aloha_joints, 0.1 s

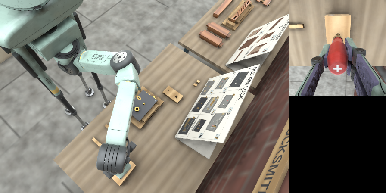R joints -18 118 87 73 62 100 -147, 747 -224 174, -1 -2 -100, 100 -3 -1, 26. Torso joints 598. Base. Camera 847 -228 930, -26 36 -90, 78 63 3
[-0.311, 2.064, 1.517, 1.274, 1.090, 1.741, -2.568, 0.21, 0.598, 0.000, 0.000, 0.000]

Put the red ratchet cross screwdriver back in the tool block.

[-0.321, 2.046, 1.527, 1.303, 1.097, 1.716, -2.577, 0.00, 0.598, 0.000, 0.000, 0.000]
